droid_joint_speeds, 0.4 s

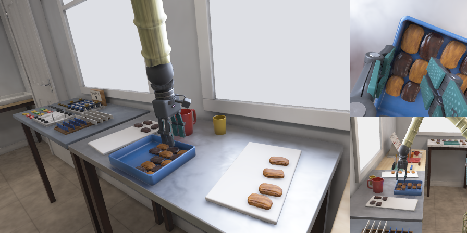R joints 135 16 16 116 -56 -26 -43, 684 -190 79, 10 2 -99, -99 -6 -10, 50. Torso joints 712. Base. Camera 193 -710 391, 67 68 -32, 68 -73 -12

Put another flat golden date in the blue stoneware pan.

[-0.07, 0.45, -0.04, -0.27, -0.03, -0.32, -0.59, 0.55, 0.001, 0.000, 0.000, 0.000]
